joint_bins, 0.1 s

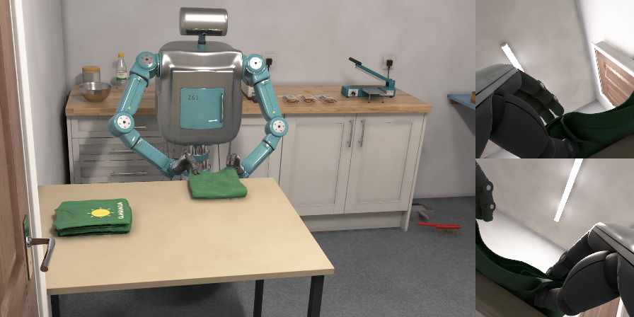R joints 51 28 -112 86 -84 -87 135, 483 -69 27, 91 33 -24, 22 8 97, 3, tips 15 32 126, 20 50 126, 5 51 126. L joints 36 23 -89 70 -110 -84 145, 484 62 39, 93 -36 0, 0 0 -100, 33, tips 15 -24 125, 21 -72 125, 4 -71 125. Torso joints 277. Base. Camera 2498 -376 856, -91 21 -35, 21 98 5

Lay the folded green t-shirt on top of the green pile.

128 128 128 128 128 128 128 0 128 128 128 128 128 128 128 128 128 128 129 128 130 130 131 127 64 128 127 128 128 130 128 128 130 128 128 128 128 128
